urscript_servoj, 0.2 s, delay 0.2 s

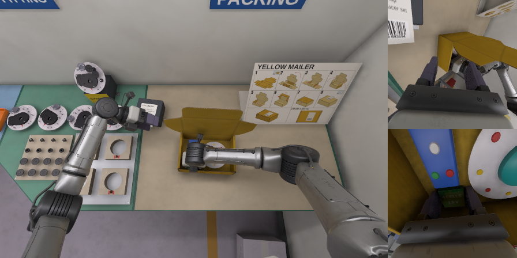R joints 35 22 -83 93 39 -76 88, 364 -38 19, 1 5 -100, -26 -96 -5, 53. L joints 34 23 -38 76 86 -82 11, 525 99 169, -19 -75 -64, -15 -62 77, 58. Torso joints 510. Base. Head -11 69. Camera 215 -11 833, 36 -7 -93, -20 -98 0
servoj([0.6185, 0.3769, -1.4447, 1.6198, 0.6812, -1.3283, 1.5369]) # right
rq_move(110) # right
servoj([0.5943, 0.3928, -0.6608, 1.3199, 1.4951, -1.4287, 0.1857]) # left
rq_move(98) # left
set_torso([0.510])
set_base([0.000, 0.000, 0.0000])
set_head([-0.1990, 1.1985])

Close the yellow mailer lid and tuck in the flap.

servoj([0.6842, 0.4372, -1.4052, 1.8314, 0.7474, -1.4796, 1.6018]) # right
servoj([0.5943, 0.3927, -0.6608, 1.3208, 1.4950, -1.4287, 0.1867]) # left
set_base([0.000, 0.000, 0.0001])
set_head([-0.2018, 1.1972])
